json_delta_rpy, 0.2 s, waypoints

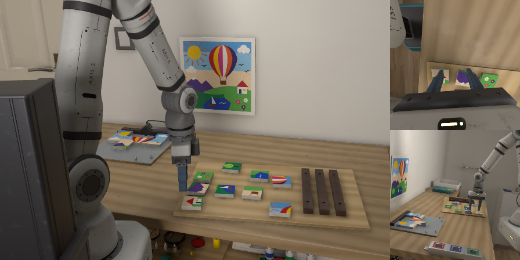R 325 -183 56, 0 1 -100, 100 8 0, 55. Base. Camera -669 -313 561, 94 9 -34, 8 -100 -4

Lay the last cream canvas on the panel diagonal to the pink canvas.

{"arm": {"position": {"x": -44.3, "y": -27.0, "z": -5.3}, "rotation": {"roll": -0.5, "pitch": 0.1, "yaw": -6.8}}, "base": {"forward": -0.3, "left": 0.1, "turn_left": 0.0}}
